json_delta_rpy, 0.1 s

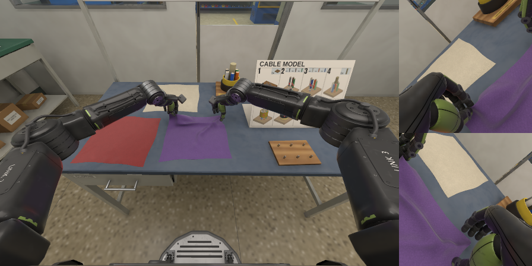R 646 -92 848, 1 0 -100, 92 38 1, 45, tips 15 17 125, 21 77 125, 4 77 125, -12 78 122, -28 80 110. L 648 127 853, 5 -1 -100, -98 20 -5, 0, tips 16 -46 122, 22 -57 126, 4 -55 124, -13 -52 122, -28 -54 109. Base. Head 0 48. Camera 103 0 1321, 67 0 -74, 0 -100 0

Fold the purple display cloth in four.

{"right": {"position": {"x": 0.4, "y": 0.3, "z": -0.2}, "rotation": {"roll": 0.0, "pitch": 0.0, "yaw": 0.1}, "grip": 0.55}}
